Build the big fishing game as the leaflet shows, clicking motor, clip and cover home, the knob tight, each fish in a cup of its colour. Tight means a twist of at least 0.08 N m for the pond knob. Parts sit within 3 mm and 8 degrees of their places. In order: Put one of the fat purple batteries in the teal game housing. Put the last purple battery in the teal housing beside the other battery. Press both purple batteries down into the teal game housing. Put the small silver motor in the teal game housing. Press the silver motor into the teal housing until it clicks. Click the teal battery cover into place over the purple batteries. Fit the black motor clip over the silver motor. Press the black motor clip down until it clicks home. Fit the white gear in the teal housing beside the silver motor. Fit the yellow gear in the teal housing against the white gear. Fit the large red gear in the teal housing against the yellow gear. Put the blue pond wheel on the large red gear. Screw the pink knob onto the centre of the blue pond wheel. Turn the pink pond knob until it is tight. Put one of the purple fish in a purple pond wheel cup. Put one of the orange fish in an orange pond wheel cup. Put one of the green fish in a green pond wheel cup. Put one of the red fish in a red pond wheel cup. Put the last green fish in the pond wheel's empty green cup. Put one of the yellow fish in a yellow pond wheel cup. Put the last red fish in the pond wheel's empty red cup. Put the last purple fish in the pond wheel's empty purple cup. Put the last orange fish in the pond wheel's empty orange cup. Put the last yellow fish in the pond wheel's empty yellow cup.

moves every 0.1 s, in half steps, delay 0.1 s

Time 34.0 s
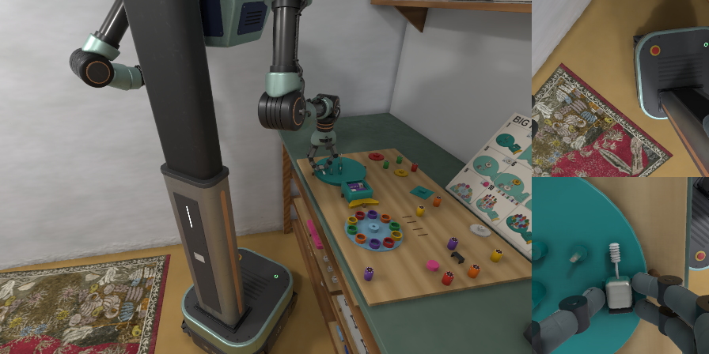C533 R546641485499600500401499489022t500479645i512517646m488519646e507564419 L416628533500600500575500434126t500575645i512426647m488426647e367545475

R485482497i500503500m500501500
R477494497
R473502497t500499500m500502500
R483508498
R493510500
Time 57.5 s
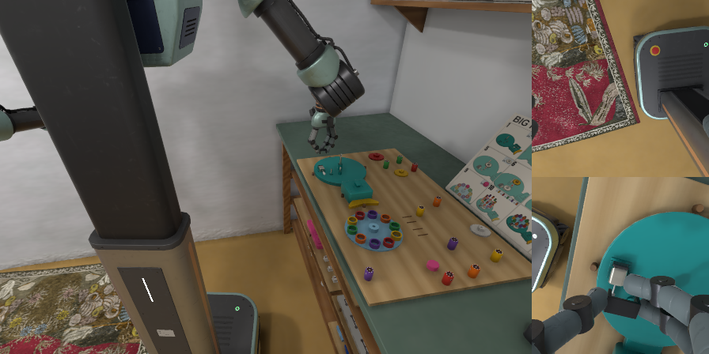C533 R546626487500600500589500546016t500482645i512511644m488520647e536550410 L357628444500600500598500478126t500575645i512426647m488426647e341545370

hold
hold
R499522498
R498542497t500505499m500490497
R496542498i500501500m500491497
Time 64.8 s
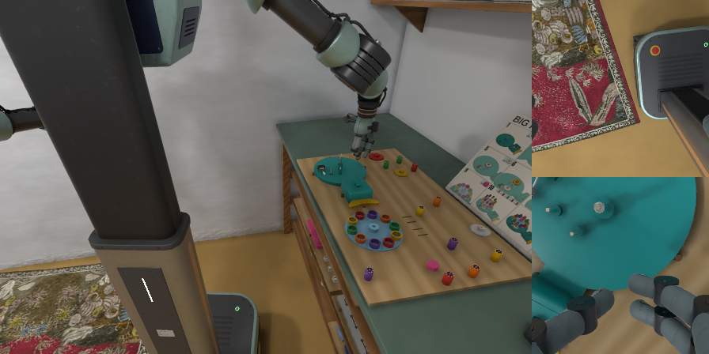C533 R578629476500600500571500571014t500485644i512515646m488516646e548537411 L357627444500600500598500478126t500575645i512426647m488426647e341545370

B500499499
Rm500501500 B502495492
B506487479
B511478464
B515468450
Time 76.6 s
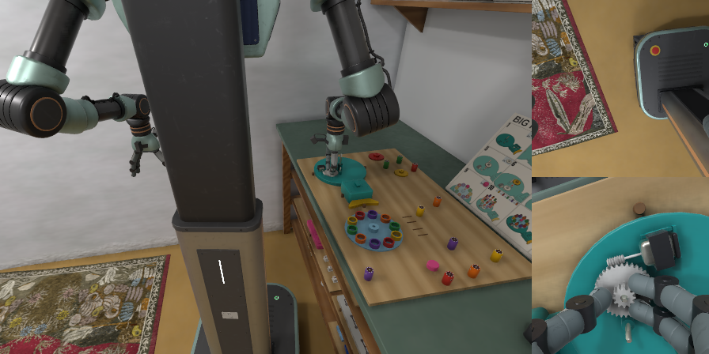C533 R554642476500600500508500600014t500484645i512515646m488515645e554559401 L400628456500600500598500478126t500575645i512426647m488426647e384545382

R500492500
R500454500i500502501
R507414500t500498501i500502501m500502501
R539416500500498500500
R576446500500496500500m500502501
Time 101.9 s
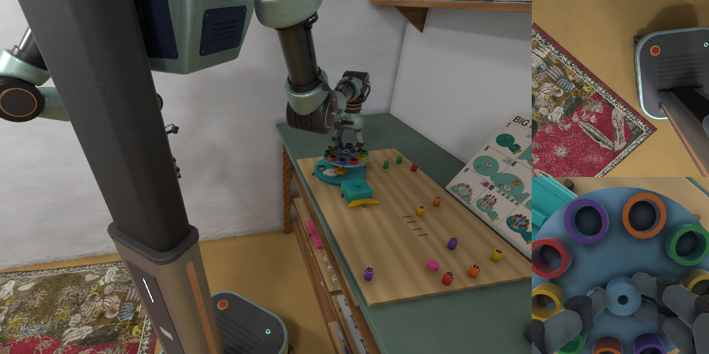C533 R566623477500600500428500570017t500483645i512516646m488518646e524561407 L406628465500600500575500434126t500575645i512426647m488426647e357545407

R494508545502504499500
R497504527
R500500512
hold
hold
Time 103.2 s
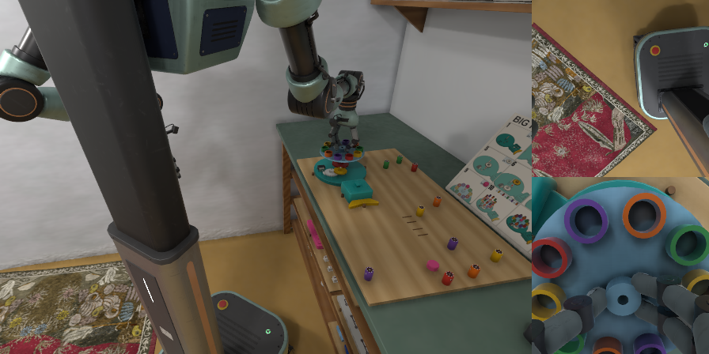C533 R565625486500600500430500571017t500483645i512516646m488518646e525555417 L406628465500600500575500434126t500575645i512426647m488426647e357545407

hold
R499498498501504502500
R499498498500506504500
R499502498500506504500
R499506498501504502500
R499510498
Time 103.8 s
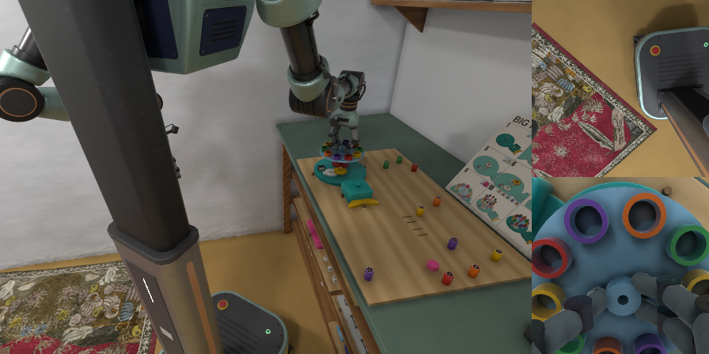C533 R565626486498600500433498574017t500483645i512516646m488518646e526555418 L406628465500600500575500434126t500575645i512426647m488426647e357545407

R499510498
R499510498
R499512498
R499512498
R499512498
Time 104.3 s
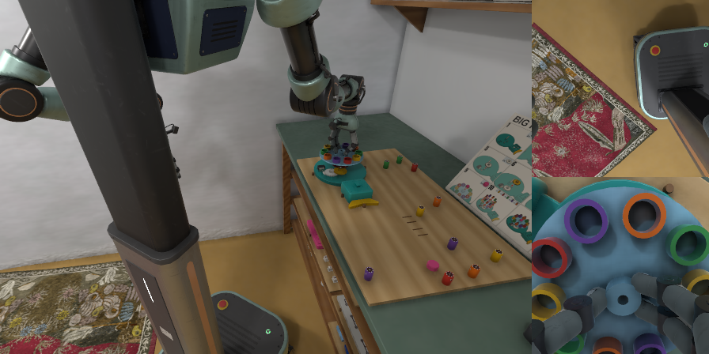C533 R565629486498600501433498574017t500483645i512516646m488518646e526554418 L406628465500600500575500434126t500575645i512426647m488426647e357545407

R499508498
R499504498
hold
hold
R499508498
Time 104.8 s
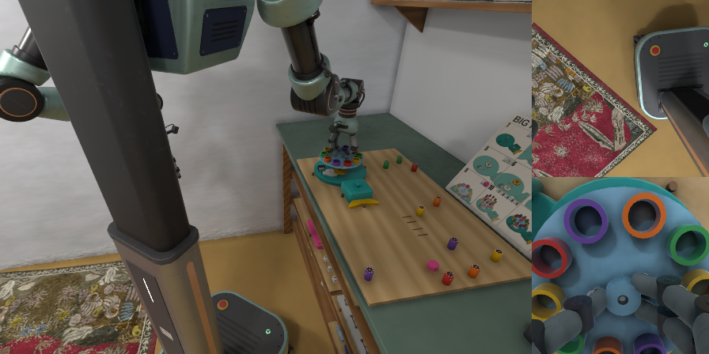C533 R565631486498600501433498574017t500483645i512516646m488518646e527554418 L406628465500600500575500434126t500575645i512426647m488426647e357545407

R499518498t500513495i500490496m500488496
R499516498t500504499i500496499m500496499
R499508498t500499500i500501500m500501500
Rt500498500i500502500m500502500
Rt500497500i500504500m500503500
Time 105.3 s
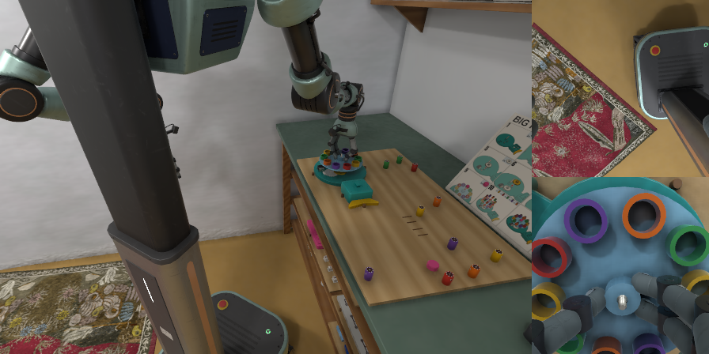C533 R565634486498600501433498574020t500481645i512517646m488519647e527553419 L406628465500600500575500434126t500575645i512426647m488426647e357545407

Rt500497500i500504500m500504500
Rt500497500m500504500
Rt500497500m500504500
R501480497t500497500
R501448497
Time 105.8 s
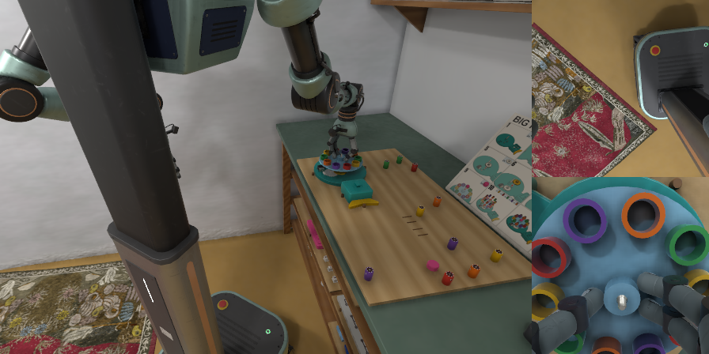C533 R565634486498600501433498574026t500478645i512521646m488522646e527553419 L406628465500600500575500434126t500575645i512426647m488426647e357545407

R507436473499498498500t500497500i500502500m500502500
R516452435499496498500i500503500m500501500
R524476403499496498500
R530494392499494498500
R532506391500494500500
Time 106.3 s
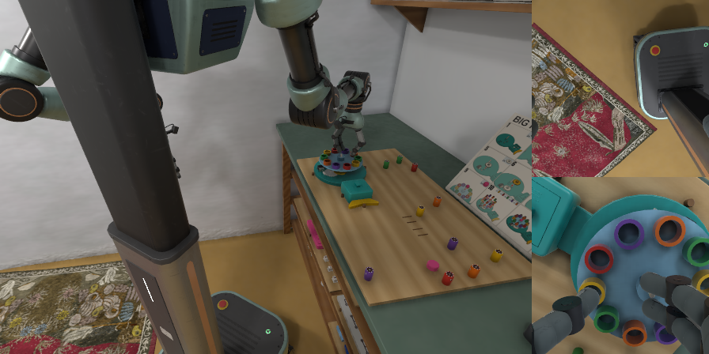C533 R568623475500600501432499573033t500475645i512524646m488525646e526560407 L406628465500600500575500434126t500575645i512426647m488426647e357545407

R531512394498494501500
R529514395498494501500
R529512398500494500500
R529512395500494500500t500500501
R529512395500494500500
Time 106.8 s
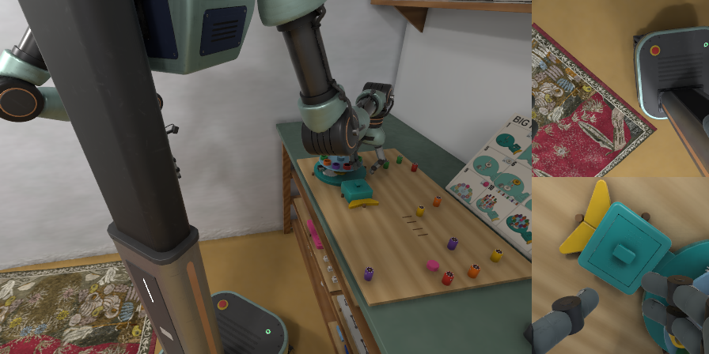C533 R576626446500600500427500569033t500474645i512524646m488525646e533564377 L406628465500600500575500434126t500575645i512426647m488426647e357545407

R528512393500494500500
R527512399500494500500
R529512398
R529512398500496500500
R529512398500494500500
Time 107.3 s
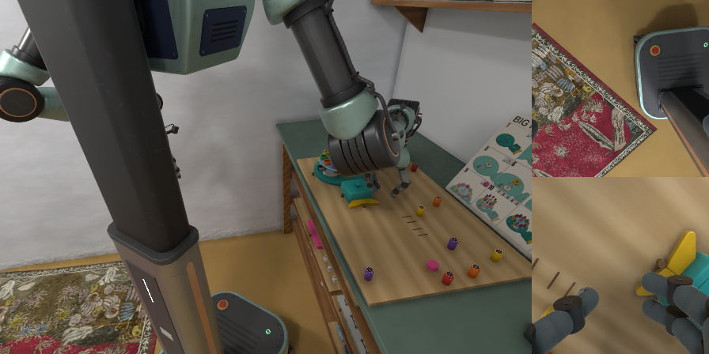C533 R584630418500600500424500565033t500474646i512524646m488525646e542555351 L406628465500600500575500434126t500575645i512426647m488426647e357545407

R529512398500494500500
R528512401500494500500
R527512399500494500500
R528512401500494500500
R529514398500494500500
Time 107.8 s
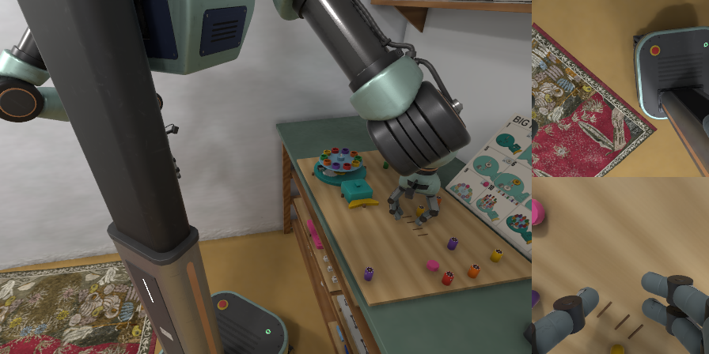C533 R592634392500600500421500561033t500474646i512524646m488525646e550538334 L406628465500600500575500434126t500575645i512426647m488426647e357545407

R526516409500496500500
R520516423500496500500
R514512444
R509508464
R503504482
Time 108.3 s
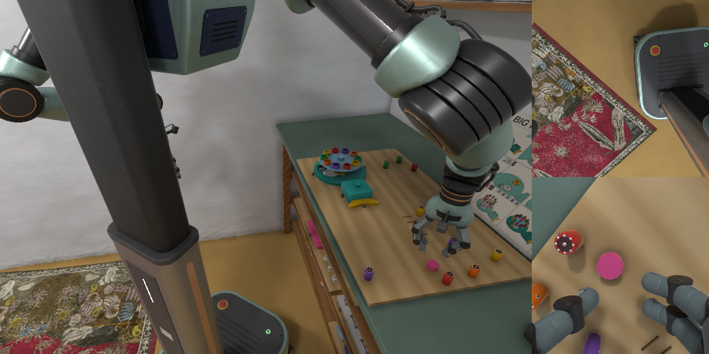C533 R597637373500600500419499558033t500474646i512524646m488525646e553530329 L406627465500600500575500434126t500575645i512426647m488426647e357545407

hold
hold
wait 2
R498498501500498500500
R498498504
hold
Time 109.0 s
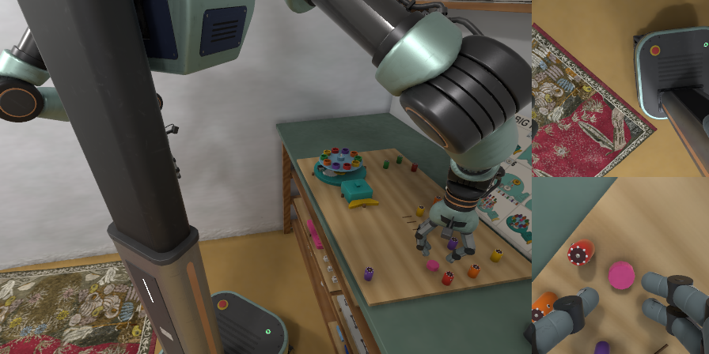C533 R598638370500600500418500557033t500474646i512524646m488525646e553530328 L406627465500600500575500434126t500575645i512426647m488426647e357545407

R497498502
hold
hold
R500522496
R499544494
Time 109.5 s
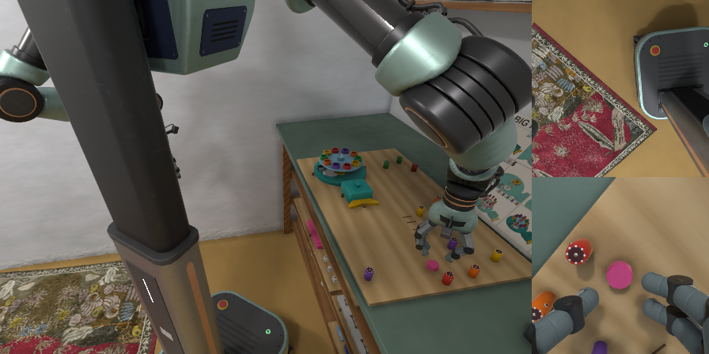C533 R598638370500600500418500557033t500474646i512524646m488525646e552531329 L406627465500600500575500434126t500575645i512426647m488426647e357545407

R497544495
R499530498499500498500t500505500i500496500m500496500
R498516501t500511500i500489500m500489500
R498508501t500504499i500497500m500497500
Rt500503500i500498500m500498500
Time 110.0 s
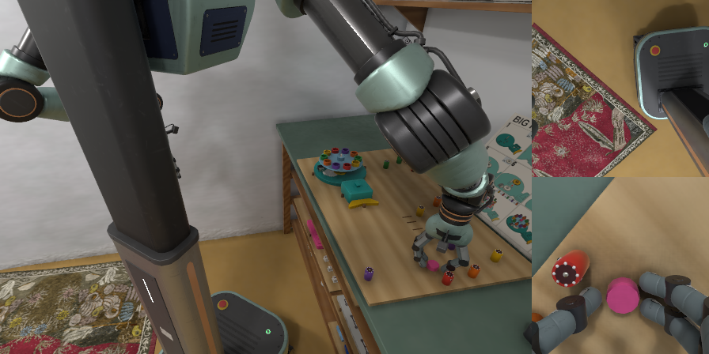C533 R597647370500600500418500557021t500481646i512519647m488519647e548539333 L406627465500600500575500434126t500575645i512426647m488426647e357545407

R498500501t500503499i500498500m500499500
Rt500509498i500494499m500494499
R498498501t500513495i500490497m500490497
Rt500513495i500490496m500490496
Ri500489496m500490496
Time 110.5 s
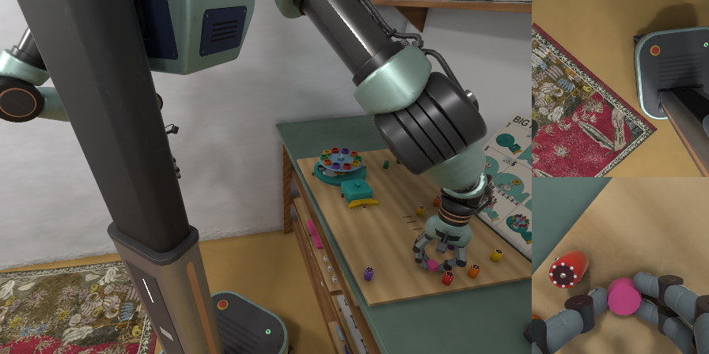C533 R597648370500600500418500557017t500484645i512518647m488517646e548539333 L406628465500600500575500434126t500575645i512426647m488426647e357545407

R500492500
R500462500m500492498
R497434506500498500500
R486436540500486500500
R476458579500472500500
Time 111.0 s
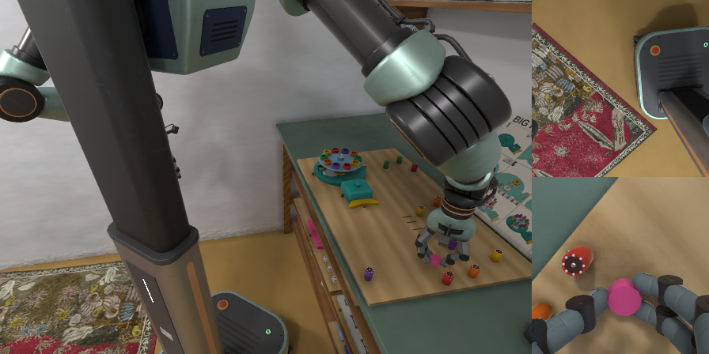C533 R597639371500600500417501556015t500484645i512517646m488516646e552530328 L406627465500600500575500434126t500575645i512426647m488426647e357545407

R471474602500466500500
R469480610498464501500
R468482609498464501500
R469484606500464500500
R470484603500464500500
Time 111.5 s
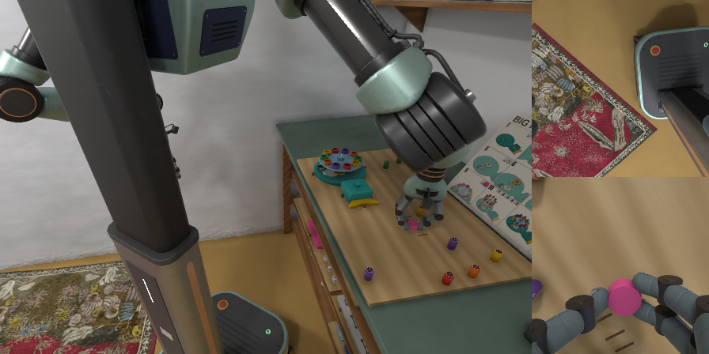C533 R590633397500600499404500528016t500484645i512517646m488516646e547545339 L406628465500600500575500434126t500575645i512426647m488426647e357545407

R470484603500466500500
R471484605500464500500
R470484603500464500500
R469484601500466500500
R468484604500466500500
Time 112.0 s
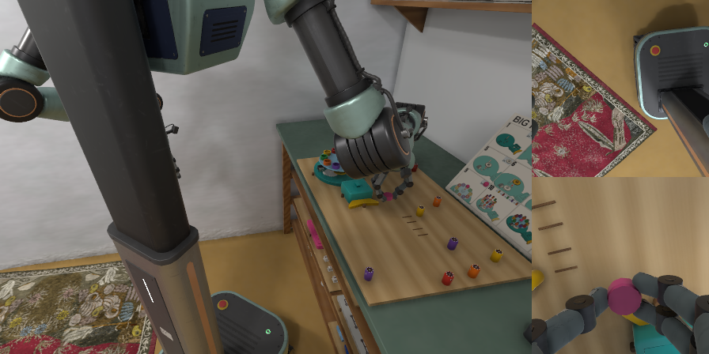C533 R582629424500600500400500496016t500484645i512517646m488516646e537560362 L406628465500600500575500434126t500575645i512426647m488426647e357545407

R470486600500466500500
R471484605502464499500
R471484605502464499500
R469484601500464500500
R470484603500464500500
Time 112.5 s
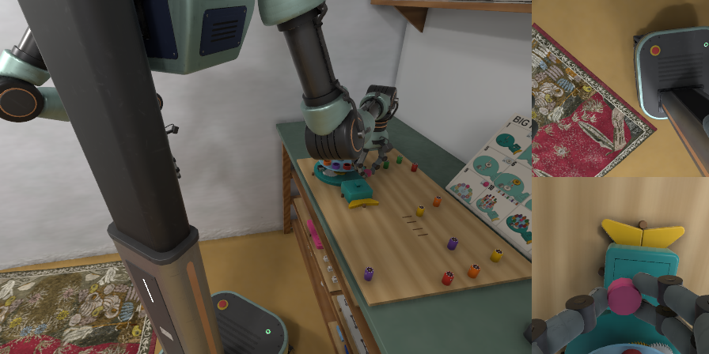C533 R575626451500600500406500465016t500484645i512517646m488516646e529564388 L406628465500600500575500434126t500575645i512426647m488426647e357545407

R470484600500464500500
R471488598500466500500
R470494596502468499500
R474502587502470499500
R478510570502474499500
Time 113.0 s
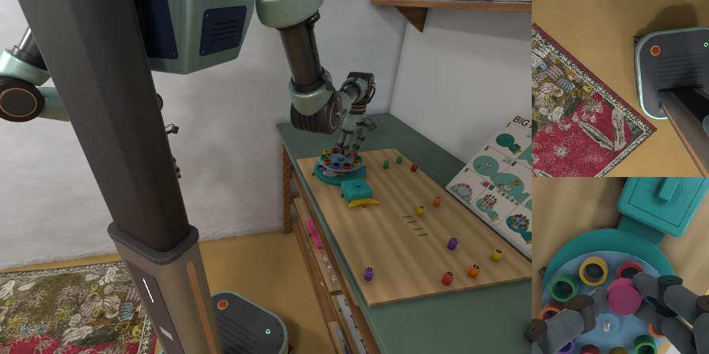C533 R567624477500600500422500438016t500484645i512517646m488516646e525558412 L406628465500600500575500434126t500575645i512426647m488426647e357545407

R486510547500482500500
R492506526500490500500
R496502509
R498500501
R499498498502500499500
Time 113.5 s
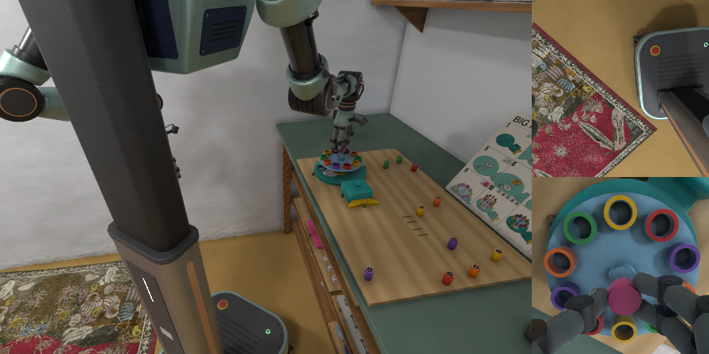C533 R564626487500600499430500429016t500484645i512517646m488516646e525554419 L406628465500600500575500434126t500575645i512426647m488426647e357545407

hold
hold
hold
hold
R501498495
R503498494
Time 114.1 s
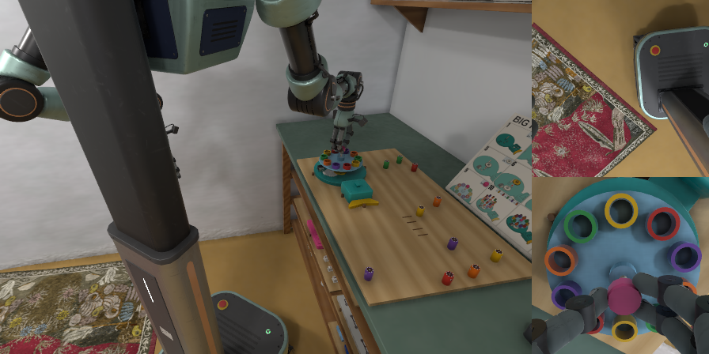C533 R564626487500600500430500429016t500484645i512517646m488516646e525554418 L406628465500600500575500434126t500575645i512426647m488426647e357545407

hold
hold
hold
R500504500
R500510500
R499514498
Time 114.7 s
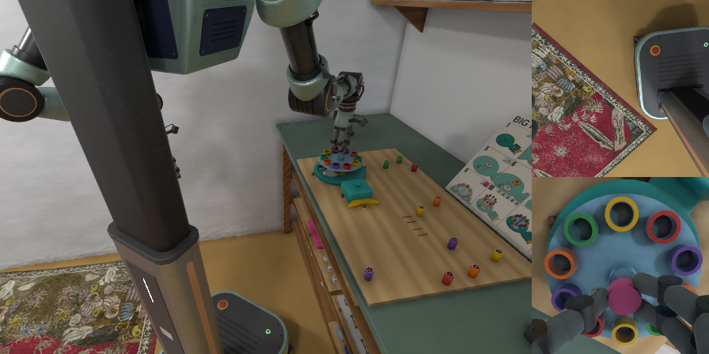C533 R565627487500600500430500429016t500484645i512517646m488516646e526554419 L406628465500600500575500434126t500575645i512426647m488426647e357545407

R499512498
R499512498
R499510498
hold
hold
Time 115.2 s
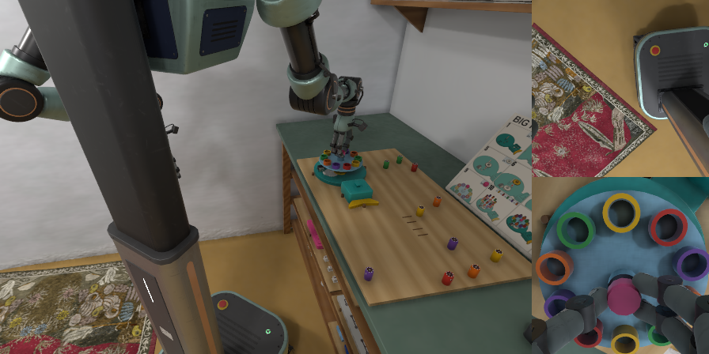C533 R565630487500600500430500429016t500484645i512517646m488516646e526554419 L406628465500600500575500434126t500575645i512426647m488426647e357545407

R501500497500546500500
R501500497500592500500
R501500497500614500500
R500500496500614500500
R500500496500616500500
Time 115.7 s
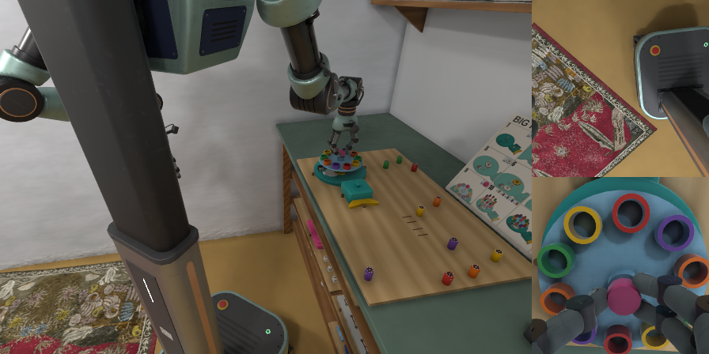C533 R565630486500600499400500493016t500484645i512517646m488516646e526554419 L406628465500600500575500434126t500575645i512426647m488426647e357545407

R500500496502616499500
R498500497502614499500
R498500497500616500500
R498500497500616500500
R498500497500614500500
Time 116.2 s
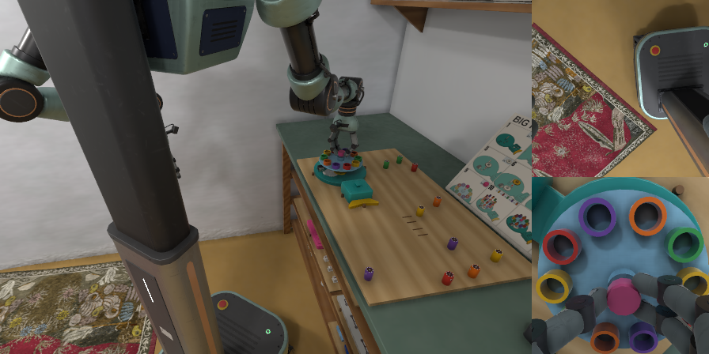C533 R565630486500600500443500582016t500484645i512517646m488516646e526554419 L406628465500600500575500434126t500575645i512426647m488426647e357545407

R496500498500614500500
R496500498500614500500
R496500498500614500500
R497500499500616500500
R497500499500614500500
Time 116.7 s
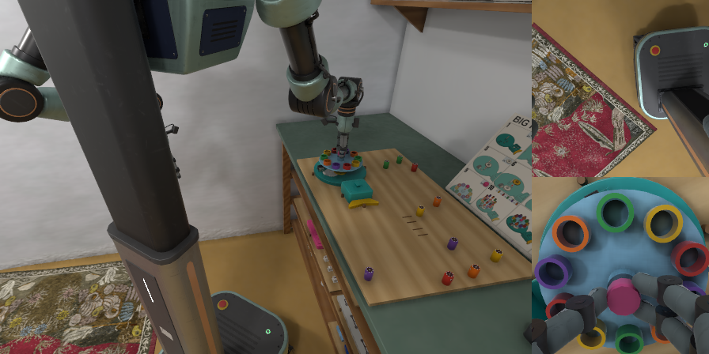C533 R564630485500600500542500591016t500484645i512517646m488516646e526555418 L406628465500600500575500434126t500575645i512426647m488426647e357545407

R497500499500612500500
R498500501500616500500
R498500501500616500500
R498500501500614500500
R498500501500614500500
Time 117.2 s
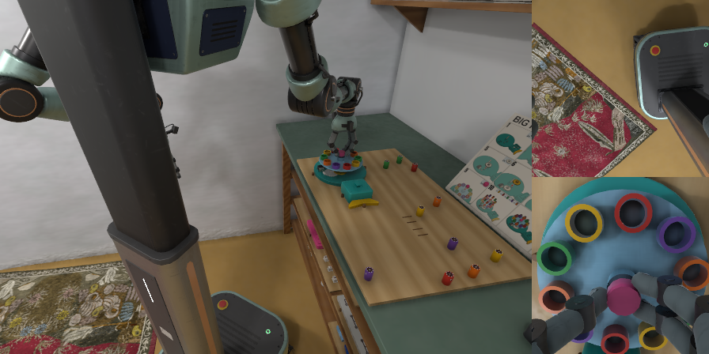C533 R564630486500600500599500511016t500484645i512517646m488516646e525555418 L406628465500600500575500434126t500575645i512426647m488426647e357545407

R499500503500614500500
R501500502500614500500
R501500502500618500500
R501500502500614500500
R503500501500614500500
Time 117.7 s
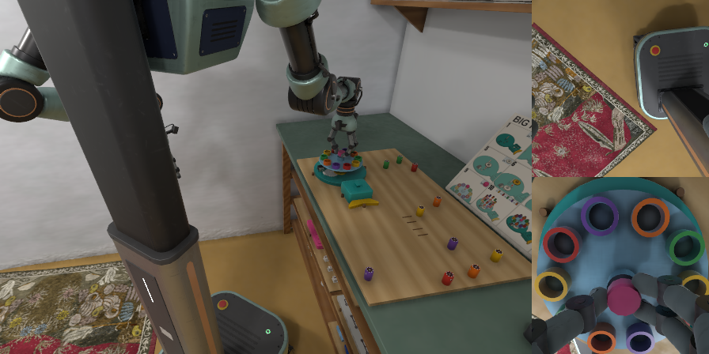C533 R564630487500600499561500420016t500484645i512517646m488516646e526554419 L406628465500600500575500434126t500575645i512426647m488426647e357545407

R502500499502616499500
R502500499502616499500
R502500499500608500500t500509497i500492498m500493498
R502500499500568500500t500503499i500497499m500498499
R501498497500528500500t500499500i500501500m500501500
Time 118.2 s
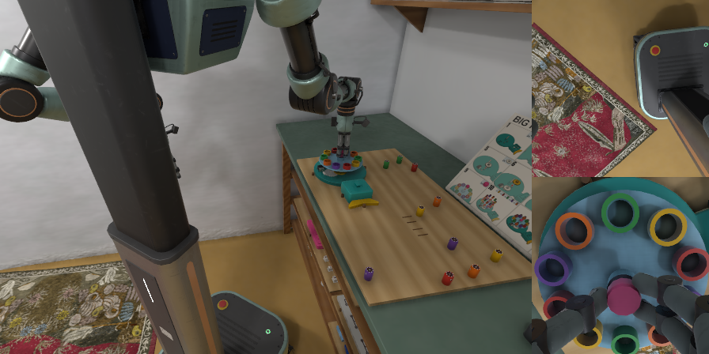C533 R564630487500600500477500403016t500484645i512517646m488516646e526554420 L406628465500600500575500434126t500575645i512426647m488426647e357545407

Rt500498500i500502500m500502500
Rt500497500i500503500m500503500
Rt500497500i500503500m500503500
Ri500503500m500503500
R500496500500492500500t500498500i500501500
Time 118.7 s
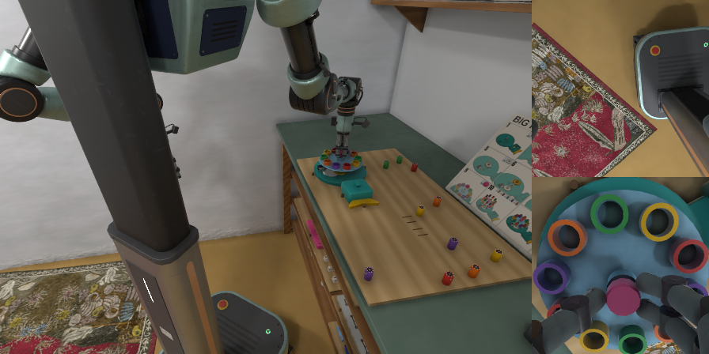C533 R564630487500600500472500404024t500479645i512521646m488520646e526554419 L406628465500600500575500434126t500575645i512426647m488426647e357545407

R499498498500454500500
R497498499500412500500t500499500
R496498498500390500500t500499500
R496498498501384502500
R498498497501386502500t500499500
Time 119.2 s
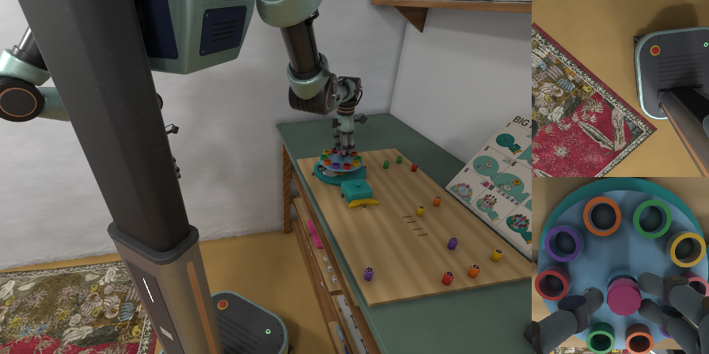C533 R564630487500600499543500410026t500478645i512521646m488521646e526554419 L406628465500600500575500434126t500575645i512426647m488426647e357545407

R500498496502386499500
R500498496502384499500
R497500495500384500500
R498498497500384500500
R500498496500384500500
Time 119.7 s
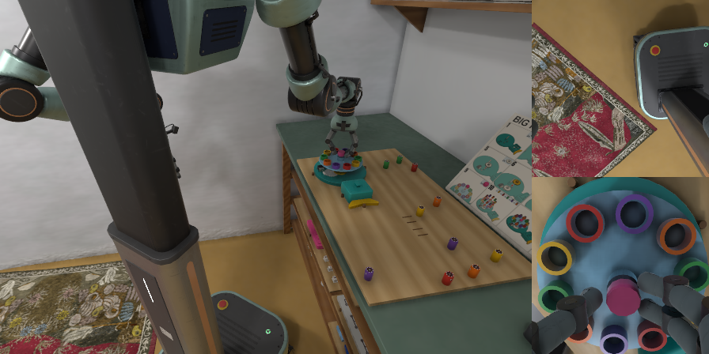C533 R564630486500600500598500481027t500477645i512521646m488521646e525554419 L406628465500600500575500434126t500575645i512426647m488426647e357545407

R500498496500384500500
R501500495500386500500
R502500496500384500500
R502498496500386500500
R501498497500386500500
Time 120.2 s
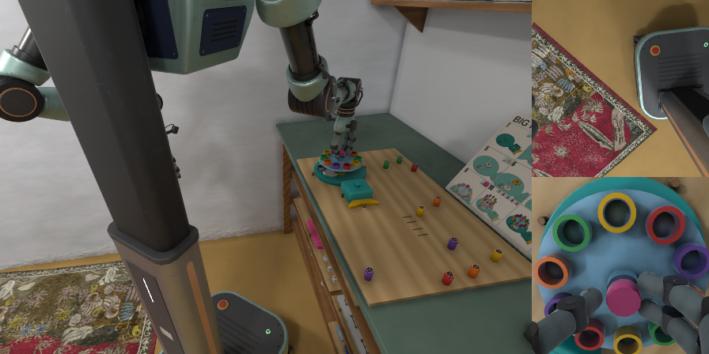C533 R564630486500600500558500581027t500477645i512521646m488521646e525555418 L406628465500600500575500434126t500575645i512426647m488426647e357545407

R501498497500384500500
R503498498500386500500
R503498498500386500500
R502498499500386500500
R500498500500384500500
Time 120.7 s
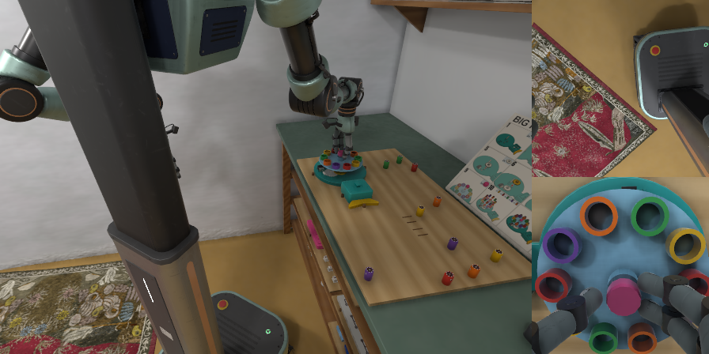C533 R565630485500600500470500595027t500477645i512521646m488521646e526555418 L406628465500600500575500434126t500575645i512426647m488426647e357545407

R501498502500384500500
R500500500500384500500
R500498500500384500500
R500498500500384500500
R500498500500386500500
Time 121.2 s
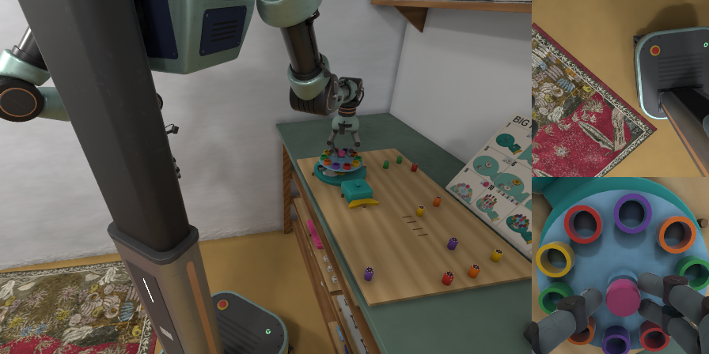C533 R565630486500600500401500511027t500477645i512521646m488521646e526554419 L406628465500600500575500434126t500575645i512426647m488426647e357545407

R498498501500386500500t500504500i500496500m500496500
R498498501500386500500t500505500
R498498501500392500500t500505500i500496500m500496500
R500498500500430500500t500505500i500501500m500496500
R501498497500472500500t500502499i500498499m500499499
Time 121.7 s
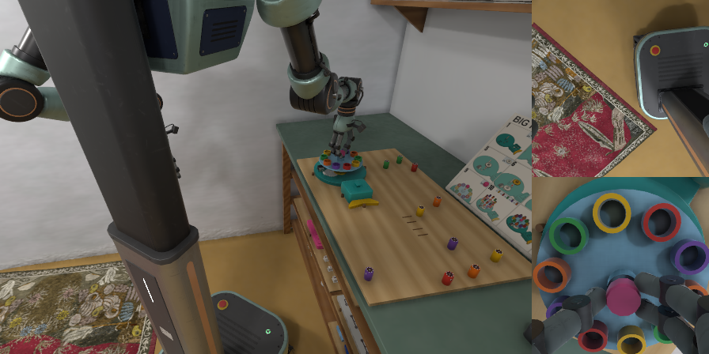C533 R565630487500600500429500429020t500482646i512519647m488518647e526553420 L406628465500600500575500434126t500575645i512426647m488426647e357545407

R501498497t500507497i500494498m500495498
Rt500511495i500489496m500491496
R501498497500508500500m500491497
R501498497500546500500t500509497i500492498m500492498
R501496497502588499500t500507498i500494499m500494499
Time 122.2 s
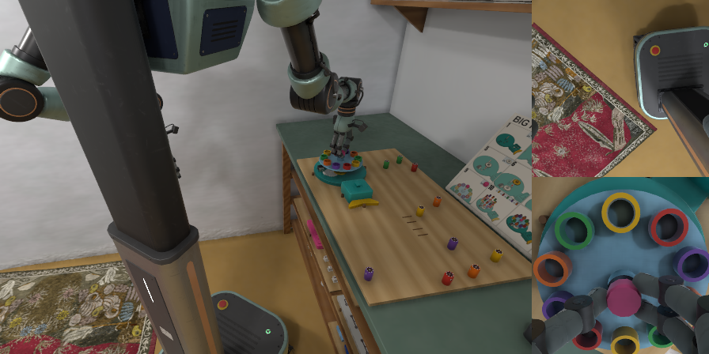C533 R565631487500600499422499437017t500483645i512517646m488517646e526553420 L406628465500600500575500434126t500575645i512426647m488426647e357545407

R501496495502608499500
R501498495500614500500t500508497i500493498
R500498496500616500500t500510496i500492497m500493497
R500498496500616500500t500511496i500491497m500492497
R498498497500618500500m500491497
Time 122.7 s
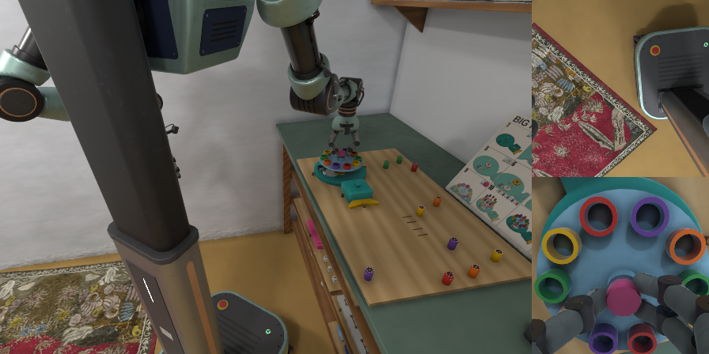C533 R565630486500600500405500532017t500483645i512517646m488516646e526554419 L406628465500600500575500434126t500575645i512426647m488426647e357545407

R498498497500618500500t500511495
R498498497500614500500
R495498496500614500500
R496498498500614500500
R496498498500614500500
